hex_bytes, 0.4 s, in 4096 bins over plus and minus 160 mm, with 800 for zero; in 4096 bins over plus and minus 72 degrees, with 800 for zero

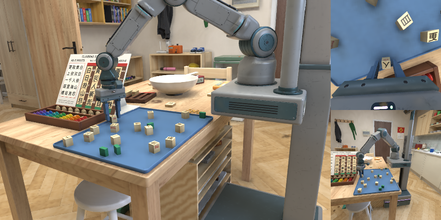R -229 303 975, -1 100 0, -77 0 -64, 38. Base. Camera 334, -1 28 96, 100 5 0

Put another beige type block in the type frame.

800800800800800800DAD800800800
